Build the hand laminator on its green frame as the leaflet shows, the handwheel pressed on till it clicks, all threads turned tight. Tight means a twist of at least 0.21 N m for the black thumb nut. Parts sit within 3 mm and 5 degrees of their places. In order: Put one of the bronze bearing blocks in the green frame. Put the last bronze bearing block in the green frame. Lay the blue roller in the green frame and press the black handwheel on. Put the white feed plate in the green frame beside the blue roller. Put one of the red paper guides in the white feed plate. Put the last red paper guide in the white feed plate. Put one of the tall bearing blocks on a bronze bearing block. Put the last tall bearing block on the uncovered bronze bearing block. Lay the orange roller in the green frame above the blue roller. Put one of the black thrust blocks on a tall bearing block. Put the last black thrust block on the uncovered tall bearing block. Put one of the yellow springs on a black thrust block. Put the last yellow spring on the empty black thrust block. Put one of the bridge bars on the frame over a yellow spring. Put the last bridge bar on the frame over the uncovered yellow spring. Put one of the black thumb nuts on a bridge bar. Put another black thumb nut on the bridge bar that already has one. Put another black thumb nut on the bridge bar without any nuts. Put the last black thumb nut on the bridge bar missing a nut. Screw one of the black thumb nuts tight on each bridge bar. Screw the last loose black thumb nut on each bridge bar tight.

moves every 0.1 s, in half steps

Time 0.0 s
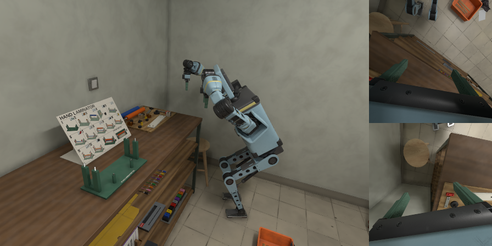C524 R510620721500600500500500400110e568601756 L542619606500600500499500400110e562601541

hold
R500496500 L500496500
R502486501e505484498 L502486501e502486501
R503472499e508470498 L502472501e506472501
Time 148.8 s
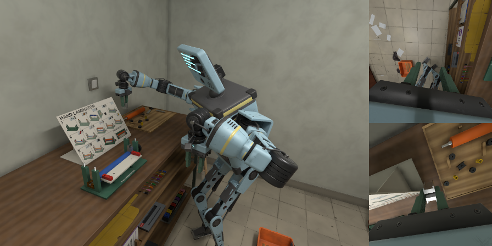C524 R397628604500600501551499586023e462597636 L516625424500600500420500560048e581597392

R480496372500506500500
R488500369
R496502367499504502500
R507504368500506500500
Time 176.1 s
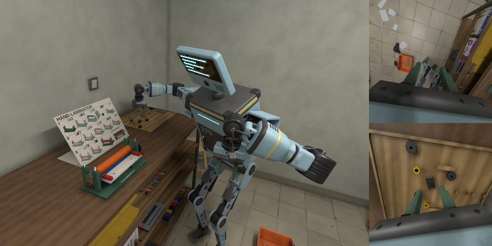C524 R417661641500600500400500503042e492608658 L546625414500600500407500537048e617597399

R500498500
hold
R500500500
hold
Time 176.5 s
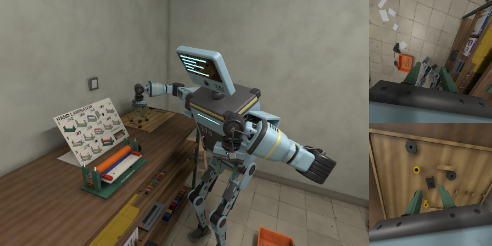C524 R417661641500600500400500503042e492608658 L546625414500600500407500537048e617597399

R500506500500500500494
R499516502
R499530502
R499544502e500508500
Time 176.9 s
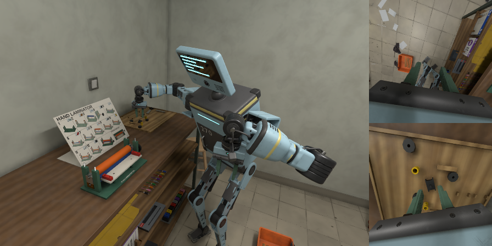C524 R417665641500600500400500503036e492608658 L546625414500600500407500537048e617597399

R499546502
R500538500
R500528500
R500522500
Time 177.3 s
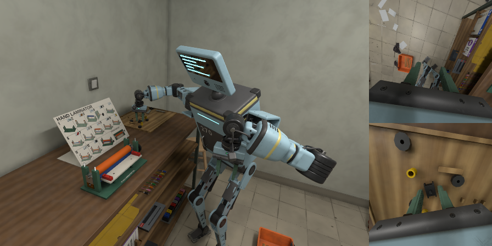C524 R417673641500600500400500504036e491609658 L546625414500600500407500537048e617597399

R500514500
R500506500
hold
hold
R500500500502498501464
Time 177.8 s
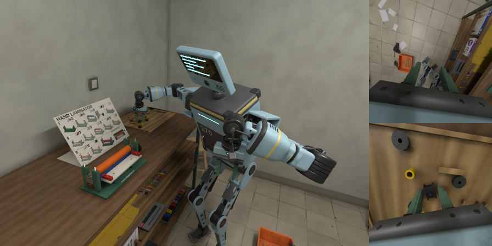C524 R417674641500600500400500503036e491609658 L546625414500600500407500537048e617597399

hold
R500500500500500500500
hold
hold
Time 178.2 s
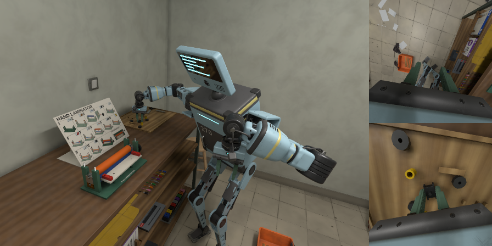C524 R417674641500600500400500503023e491609658 L546625414500600500407500537048e617597399

hold
hold
hold
R500482500
R499462497
